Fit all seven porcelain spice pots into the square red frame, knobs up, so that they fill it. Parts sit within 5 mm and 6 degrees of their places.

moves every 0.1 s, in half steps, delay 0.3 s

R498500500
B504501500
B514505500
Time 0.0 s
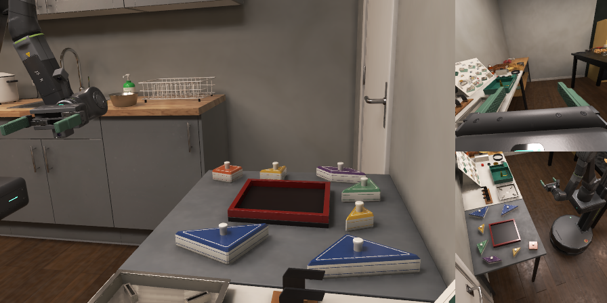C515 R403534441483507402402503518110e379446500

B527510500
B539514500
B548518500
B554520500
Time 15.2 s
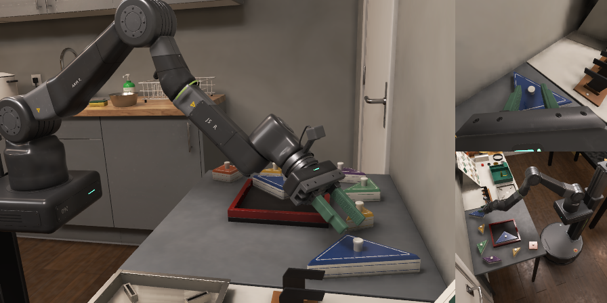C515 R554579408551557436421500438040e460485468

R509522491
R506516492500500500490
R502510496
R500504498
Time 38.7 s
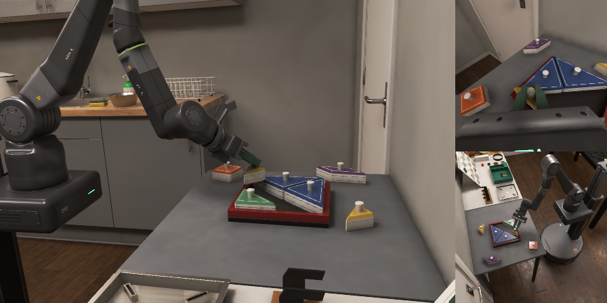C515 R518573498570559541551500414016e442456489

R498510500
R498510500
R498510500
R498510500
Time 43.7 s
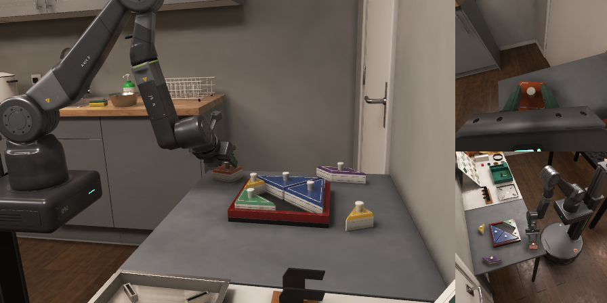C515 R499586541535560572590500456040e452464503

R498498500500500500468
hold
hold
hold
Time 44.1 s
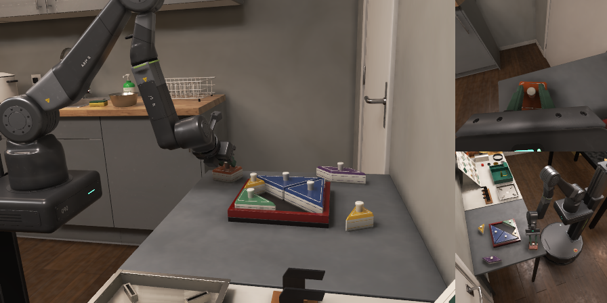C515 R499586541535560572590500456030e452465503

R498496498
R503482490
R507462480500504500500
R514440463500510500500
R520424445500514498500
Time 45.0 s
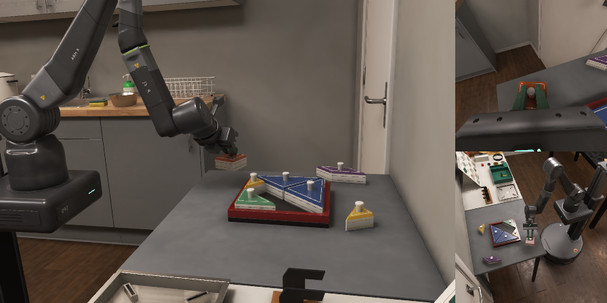C515 R502574533540560570587500451017e443456497

R533492420500518500500
R531498422500518500500
R531498422500518500500
R531498424500518500500
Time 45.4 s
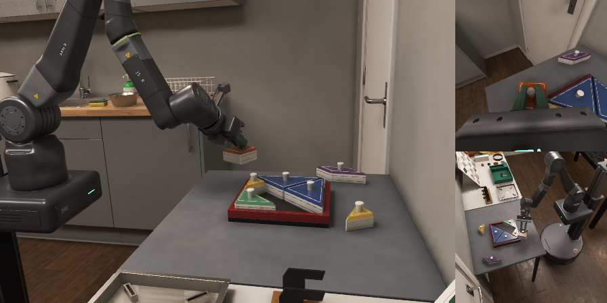C515 R510564514551559563578500437017e436451489

R529500428498518500500
R526504434498516500500
R522512445500512498500
R515520459500510498500
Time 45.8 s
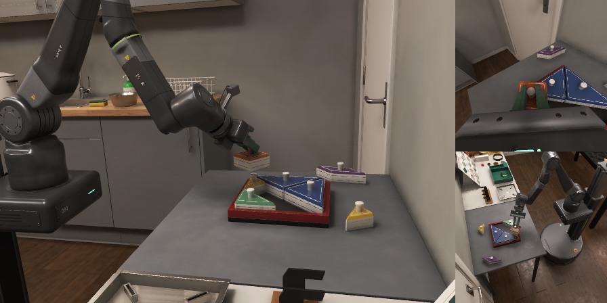C515 R517564497558559555569501427017e437453482

R510528473500506500500
R505528484
R500524494500502500500
R500516500
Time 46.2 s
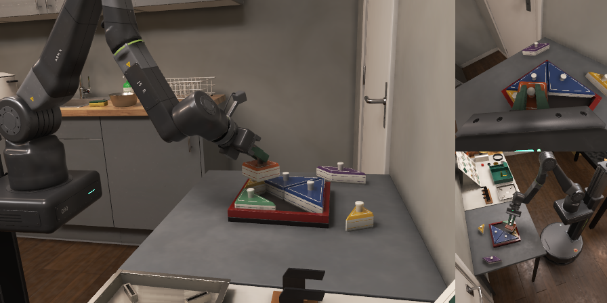C515 R522568486563559550562500422017e439457476

R498508502500502500500
hold
R498496500
hold
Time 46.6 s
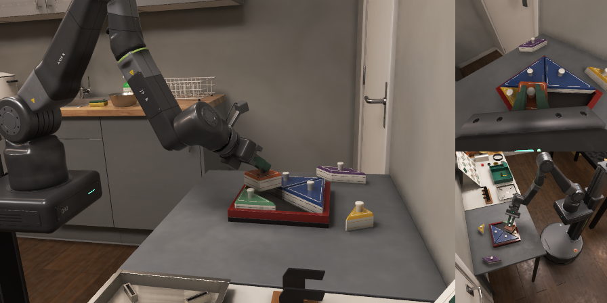C515 R522573485564559549561500421017e443460475

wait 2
R498500502
R498504502
R498508502
R498510502
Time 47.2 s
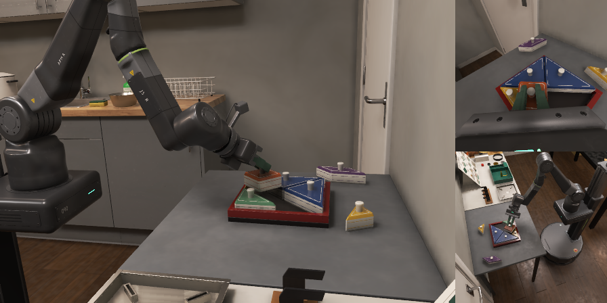C515 R522573485564559549561500421017e443460475

R498510502
R498508500
R498508500
R498510500
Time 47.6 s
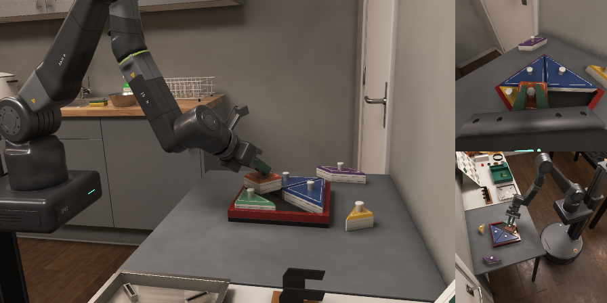C515 R522575485564559549561500420017e444462475

R498510502
R500508502
R498508502
R498510500
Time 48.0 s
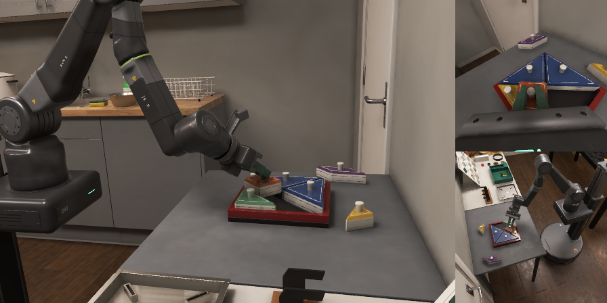C515 R522577485564559549561500421017e445463474

R498510500
R498510502
R498508502
R498508502
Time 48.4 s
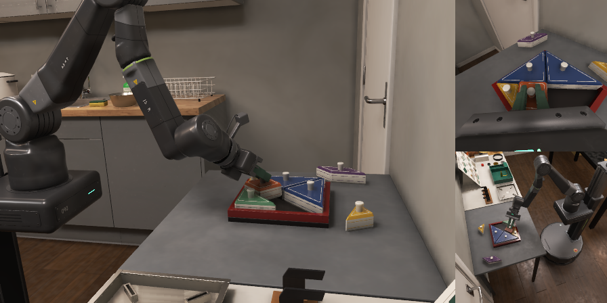C515 R522580485564559549561500421017e447465474

R498506502498500500523
R498504502
hold
hold
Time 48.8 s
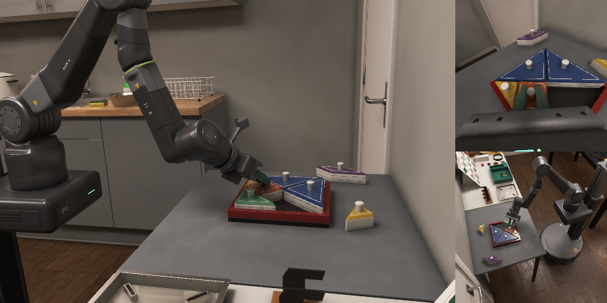C515 R522582485564559549561500420017e448466474

hold
hold
R498498500
hold
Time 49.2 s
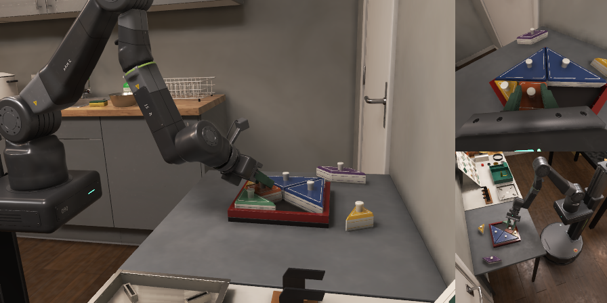C515 R522583485564560548561500420039e449467474

hold
R500496502
R504488504500504498500
R509478509500510498500
R521468517502516502500
R531464524502520506500
R540470531501524510500
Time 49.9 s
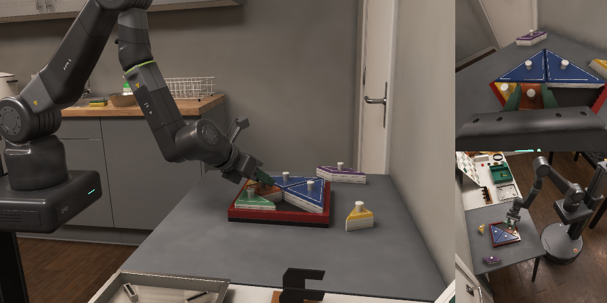C515 R523582485565559547559500419040e448466475

R544480535501528514500
R546492535501532518500
R546496533501534518500
R544498533499534516500
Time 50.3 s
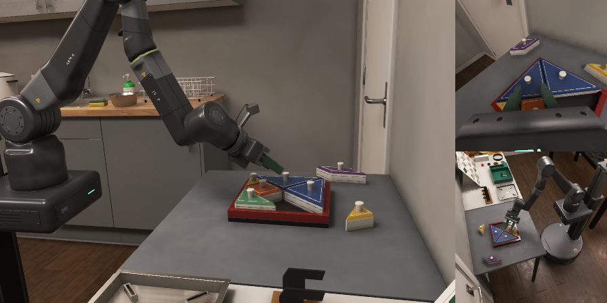C515 R531575491568563537545504411040e446461484

R544500533497534514500
R544500533495534512500
R544498533493534510500
R538496528494528506500
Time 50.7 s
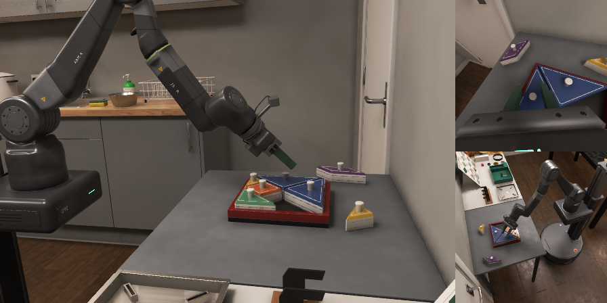C515 R541575498567572520521508403040e448460496

R531498522494524504500e512516527
R527498518494522502500
R533496522492524497500
R542496531490530493500
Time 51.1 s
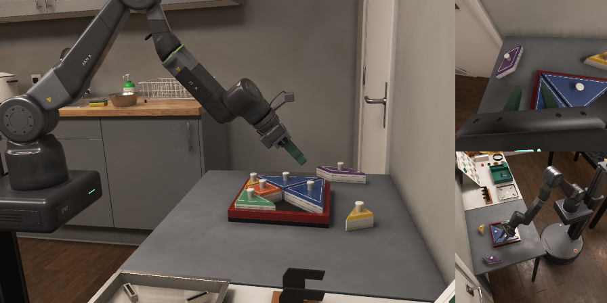C515 R550575505565576502497505400040e450463507

R546498533489534491500
R546496533489534489500
R544496533491532485500
R544496533493532482500
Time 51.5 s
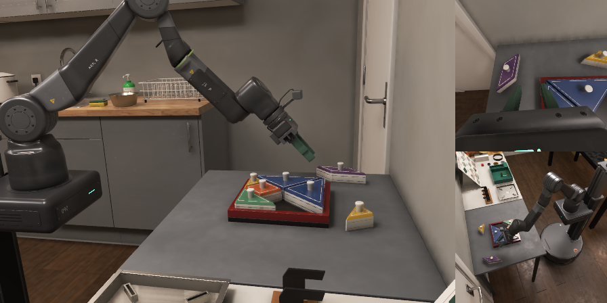C515 R557575509565575486480500402040e454468514

R544496531493534482500
R542498531495532482500
R538504528495526484500
R531508522497522488500
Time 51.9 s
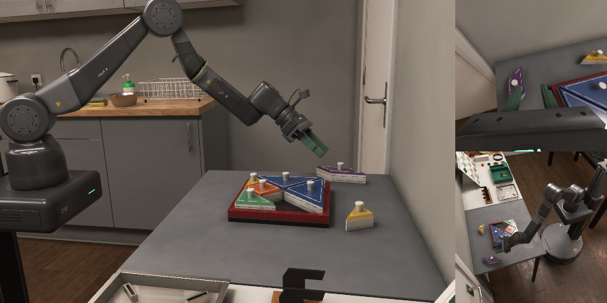C515 R568575518566565462453496412040e459478525

R523510517499516492500
R515512511500510496500
R508512506500506500500
R502508502500506500500
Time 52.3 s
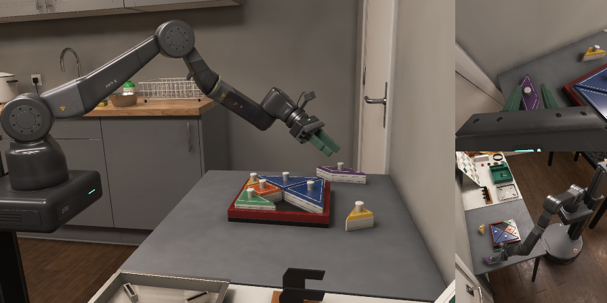C515 R577576524563558448437500423040e465492534

R500502500
hold
hold
hold
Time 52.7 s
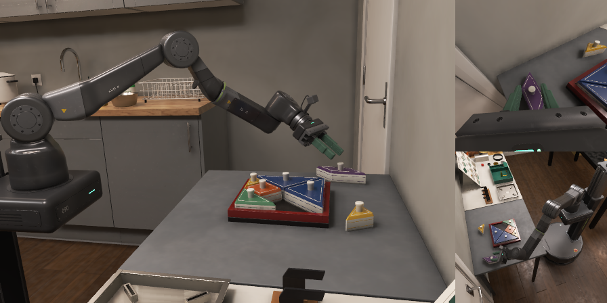C515 R578579525561557445433500426040e467499537

hold
R500506496
R505512492
R507520488
R509520487
R509518489
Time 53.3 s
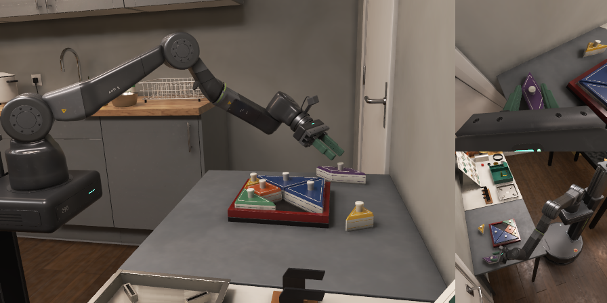C515 R579579525561557445433500426040e467500537

R507516490500500500490
R503510492
R500504494
hold
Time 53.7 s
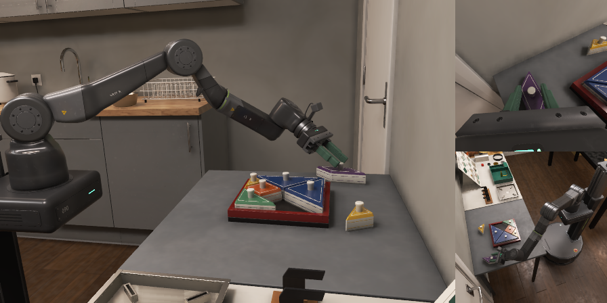C515 R581585522561557445433500426040e469504536

hold
R498498500500500500470
hold
hold
